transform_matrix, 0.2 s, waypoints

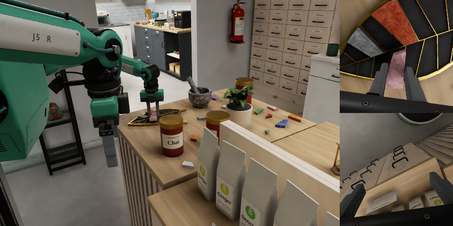R 393 -311 289, 0 0 -100, 0 100 0, 110. L 535 372 46, 0 1 -100, 98 -19 0, 28. Base. Camera 450 -820 581, 13 90 -41, 99 -16 -5
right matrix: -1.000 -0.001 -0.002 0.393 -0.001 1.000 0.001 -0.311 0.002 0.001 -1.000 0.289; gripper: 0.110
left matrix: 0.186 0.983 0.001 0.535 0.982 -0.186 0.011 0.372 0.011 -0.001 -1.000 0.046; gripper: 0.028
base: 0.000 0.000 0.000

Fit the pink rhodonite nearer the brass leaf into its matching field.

left matrix: 0.177 0.984 0.008 0.535 0.984 -0.177 0.008 0.372 0.010 0.007 -1.000 0.035; gripper: 0.000
